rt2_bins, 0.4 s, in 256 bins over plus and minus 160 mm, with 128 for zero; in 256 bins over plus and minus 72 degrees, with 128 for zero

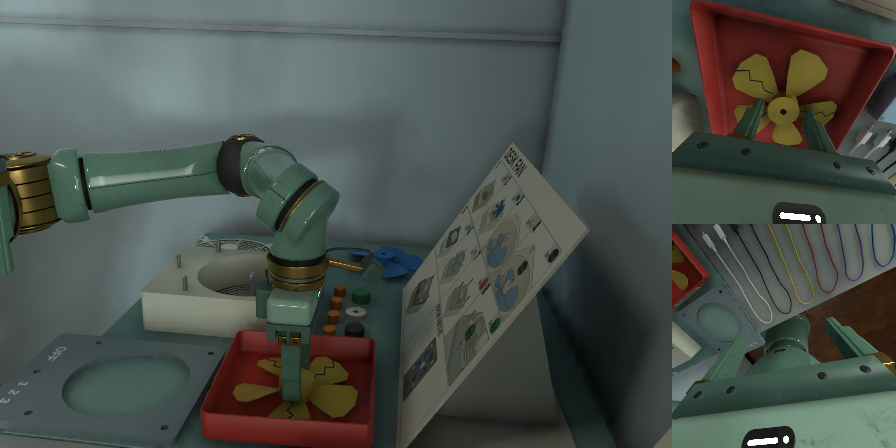R 440 -86 1016, 0 0 -100, 0 -100 0, 110. L 600 212 811, 0 0 -100, 26 -97 0, 54. Base. Camera 861 -351 1205, -34 89 -31, 93 37 3

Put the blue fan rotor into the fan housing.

0 128 128 128 128 128 128 0 128 129 137 128 128 128 130 128 128 128
